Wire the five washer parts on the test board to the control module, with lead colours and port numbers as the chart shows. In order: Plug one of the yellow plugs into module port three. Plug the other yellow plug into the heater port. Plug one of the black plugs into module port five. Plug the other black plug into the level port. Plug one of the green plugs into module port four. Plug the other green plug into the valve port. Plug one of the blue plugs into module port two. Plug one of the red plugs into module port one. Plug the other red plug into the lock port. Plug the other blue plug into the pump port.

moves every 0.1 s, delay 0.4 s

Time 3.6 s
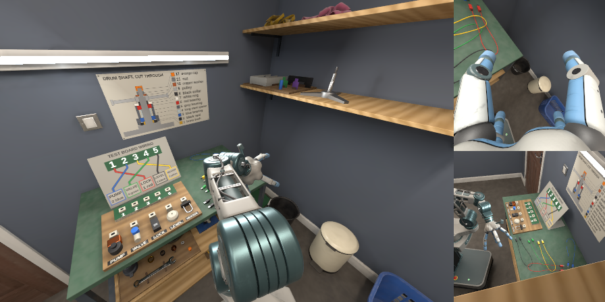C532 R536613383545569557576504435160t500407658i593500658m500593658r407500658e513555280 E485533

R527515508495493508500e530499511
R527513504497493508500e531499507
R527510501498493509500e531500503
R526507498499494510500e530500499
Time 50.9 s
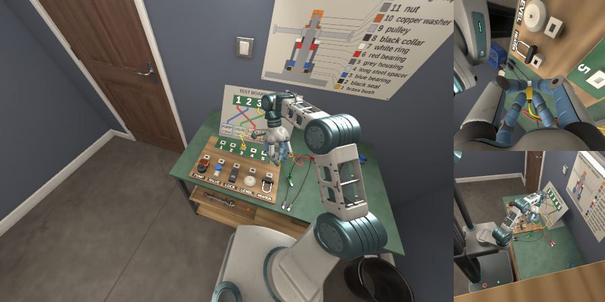C552 R558642350522581446567528569019t500482658i519500657m500520658r480500658e568569321 E520552

R488503490516508483500m500488494
R489506490516507484500e486510492
R492512491514505487500r511500495e487506499
R494516494510504491500m500487494e490504503
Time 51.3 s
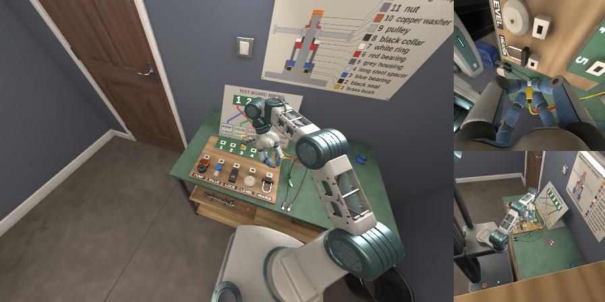C552 R552642347541582460577492563019t500482658i519500657m500520658r480500658e564578316 E520552

R497511497506503495500e494502503
R499503499r512500495
R500500500500500500500
hold
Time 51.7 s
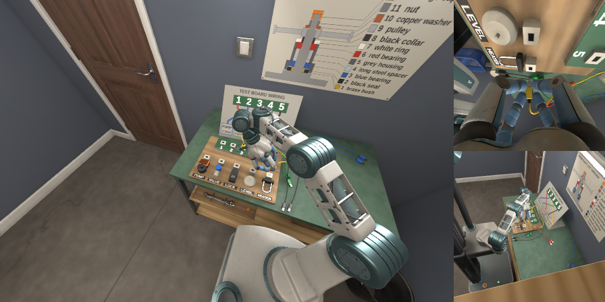C552 R549646344555579474578463551019t500482658i519500657m500520658r480500658e558584313 E520552

R500500500m500487493r512500494
hold
hold
Rm500486493r512500494
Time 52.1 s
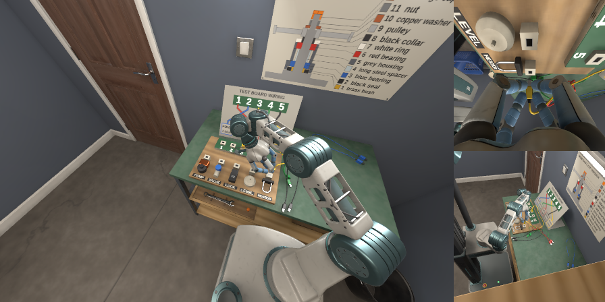C552 R548648343557579475577459549019t500482658i519500657m500519658r480500658e556585314 E520552

hold
hold
Rr513500494
hold
